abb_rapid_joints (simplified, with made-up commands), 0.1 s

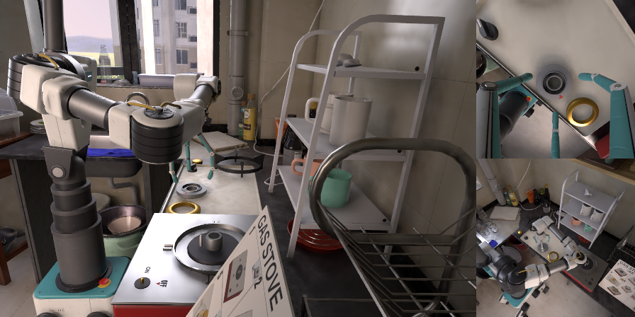R joints 82 34 -76 116 -101 100 -23, 420 -36 73, 3 1 -100, 23 -97 -1, 111, tips 0 -62 200, 54 31 200, -54 31 200. Torso joints 259. Base. Camera 512 -1002 465, 6 94 -32, 100 -6 3
MoveAbsJ [81.7,33.6,-75.6,116.4,-100.5,99.8,-23.4], v10, fine, tool0;
g_MoveTo 111.3;
Set_thumb [0.0,-62.4,200.0];
Set_index [53.5,31.2,199.9];
Set_middle [-53.7,30.7,199.8];
Set_torso [259.4];
Set_base [0.0,0.0,0.0];

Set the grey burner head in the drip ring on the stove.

MoveAbsJ [81.0,32.6,-76.8,114.7,-100.8,99.2,-25.3], v100, fine, tool0;
g_MoveTo 111.5;
Set_thumb [0.0,-62.6,200.0];
Set_index [53.8,31.4,199.8];
Set_middle [-54.0,30.9,199.8];
Set_base [0.0,-0.1,0.0];
